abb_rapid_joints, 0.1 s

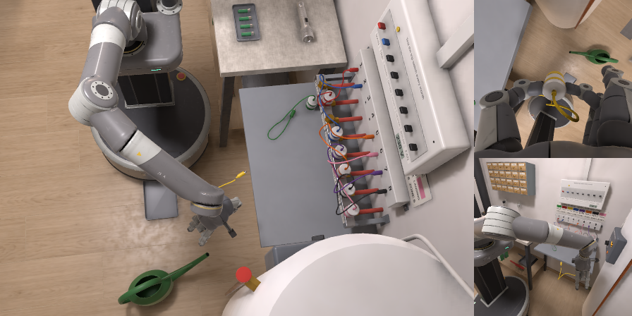R joints 14 64 58 80 150 -70 -50, 674 263 87, 1 16 -99, 46 -87 -14, 32, tips 0 -27 157, 30 98 176, 0 29 160, -30 102 174. Torso joints 737. Base. Camera 955 191 1597, -30 9 -95, 11 99 6
MoveAbsJ [13.8,64.0,58.2,79.9,149.5,-69.8,-49.7], vmax, fine, tool0;
g_MoveTo 32.5;
Set_thumb [0.0,-26.6,156.7];
Set_index [30.3,97.8,175.6];
Set_middle [0.0,29.2,160.4];
Set_ring [-30.3,102.2,173.9];
Set_torso [737.0];
Set_base [0.0,0.0,0.0];

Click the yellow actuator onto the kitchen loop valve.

MoveAbsJ [13.7,64.4,58.1,78.8,149.5,-70.2,-50.3], vmax, fine, tool0;
g_MoveTo 17.9;
Set_thumb [0.0,-6.9,147.8];
Set_index [30.3,97.7,175.7];
Set_middle [0.0,-5.0,140.8];
Set_ring [-30.3,108.2,169.7];
Set_base [-0.1,0.0,0.0];
